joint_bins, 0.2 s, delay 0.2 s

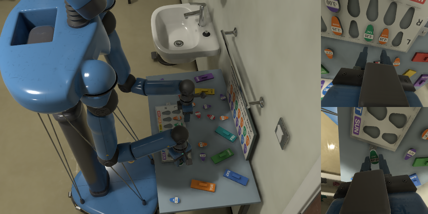R joints -3 -11 122 -1 -110 -116, 357 -204 53, 0 -1 -100, 88 48 0, 27. L joints -24 5 104 0 -109 -154, 425 58 48, 0 0 -100, -2 100 0, 40. Torso joints 659. Base. Camera 243 -974 1440, 3 62 -78, 99 -10 -4

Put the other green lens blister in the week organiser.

107 138 117 128 129 81 61 142 141 111 128 132 119 108 128 128 128 128
